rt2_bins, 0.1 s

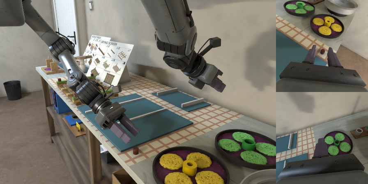R 599 -396 210, 82 -7 -57, -8 -100 0, 0. L 331 -286 58, 41 -72 -56, -87 -49 0, 40. Base. Camera 50 -813 418, 48 81 -33, 86 -50 0

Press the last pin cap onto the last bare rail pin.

0 128 128 128 128 128 128 255 128 122 128 128 128 128 147 128 128 128
